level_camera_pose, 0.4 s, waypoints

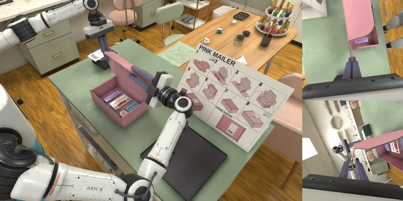R -70 529 641, -69 0 72, -35 88 -33, 22. L -218 614 858, 15 97 -17, -72 -1 -69, 2. Base. Camera 776, 0 74 68, 100 0 0
R482632410431500572465588467022 L446653465515597483428499431002 B500500500

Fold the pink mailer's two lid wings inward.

R492632401431512571486594470028 L446653465515597483428499431000
